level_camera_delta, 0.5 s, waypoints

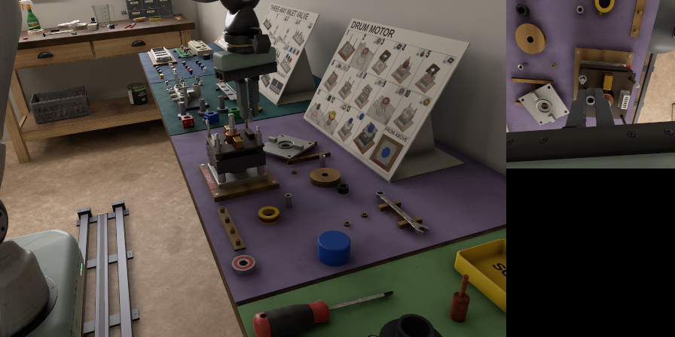R -27 279 788, 0 100 0, -89 0 -46, 11. Camera 442, -3 46 89, 100 7 0

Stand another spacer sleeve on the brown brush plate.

R490501576500500500490
